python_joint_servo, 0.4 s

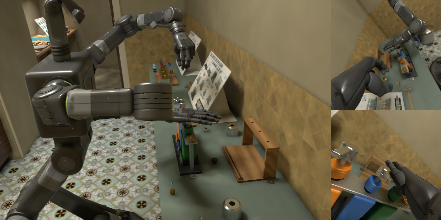R joints 103 28 -120 130 -158 97 -58, 470 -107 954, 47 -7 -88, 87 -16 47, 30, tips 56 104 74, 26 143 97, 4 153 102, -18 144 98, -40 123 85. L joints 125 48 -104 95 129 -66 -30, 460 150 1143, 0 0 -100, -29 96 0, 36, tips 15 -21 124, 24 -72 126, 7 -73 125, -10 -40 66, -22 -39 59. Torso joints 286. Base. Camera 315 -964 1470, 5 90 -43, 99 -8 -7
right.servo_j([1.791, 0.495, -2.091, 2.262, -2.761, 1.687, -1.006])
right.gripper.move(0.030)
right.move_thumb(0.056, 0.104, 0.074)
right.move_index(0.026, 0.143, 0.097)
right.move_middle(0.004, 0.153, 0.102)
right.move_ring(-0.018, 0.144, 0.098)
right.move_little(-0.040, 0.123, 0.085)
left.servo_j([2.182, 0.844, -1.813, 1.662, 2.259, -1.148, -0.516])
left.gripper.move(0.036)
left.move_thumb(0.015, -0.021, 0.124)
left.move_index(0.024, -0.072, 0.126)
left.move_middle(0.007, -0.073, 0.125)
left.move_ring(-0.010, -0.040, 0.066)
left.move_little(-0.022, -0.039, 0.059)
torso.move(0.286)
base.move(0.000, 0.000, 0.000)

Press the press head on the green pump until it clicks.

right.servo_j([1.758, 0.484, -2.116, 2.245, -2.794, 1.683, -0.987])
left.servo_j([2.181, 0.842, -1.813, 1.658, 2.260, -1.149, -0.518])
left.move_index(0.024, -0.072, 0.125)
left.move_little(-0.021, -0.039, 0.059)
